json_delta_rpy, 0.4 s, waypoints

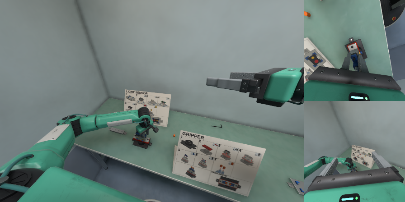R 437 -104 1506, 64 70 -32, 71 -69 -11, 110. L 514 173 991, 1 0 -100, -82 57 -1, 23. Base. Head 15 40. Camera 138 22 1637, 74 20 -64, 26 -96 0

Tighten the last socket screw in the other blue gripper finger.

{"right": {"position": {"x": 0.1, "y": -0.2, "z": -0.2}, "rotation": {"roll": 0.0, "pitch": -0.1, "yaw": 0.0}}, "left": {"position": {"x": 5.6, "y": -1.0, "z": -0.1}, "rotation": {"roll": -0.1, "pitch": -0.2, "yaw": 50.0}, "grip": 0.12}, "base": {"forward": -0.2, "left": 0.4, "turn_left": 0.0}}
